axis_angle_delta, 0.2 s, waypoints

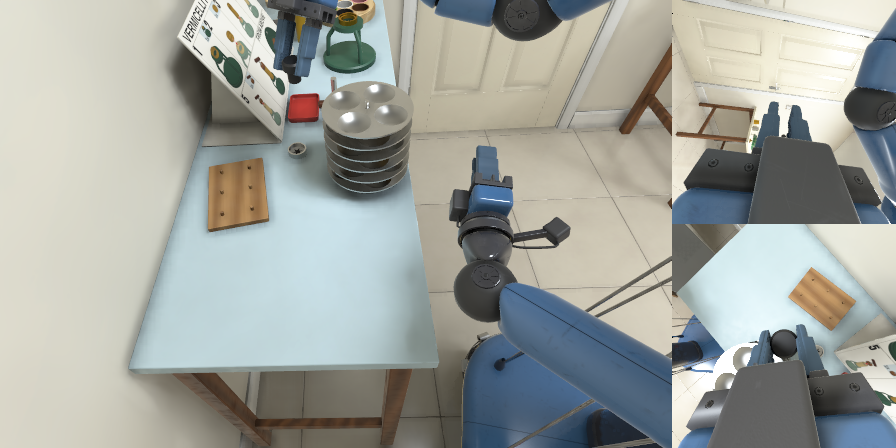R 665 -282 1090, 19 50 -85, 94 -34 1, 32. L 349 -197 1002, 0 -100 4, -3 4 100, 16. Base. Camera 454 289 1442, 17 -59 -79, -98 -20 -6

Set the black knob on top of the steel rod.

right position: 0.2 0.0 -0.1; rotation: -0.21 0.98 0.06 0.2; gripper: 0.0
left position: 0.2 0.0 -0.1; rotation: -0.15 0.98 0.12 0.1
base: -3.5 2.8 -4.3
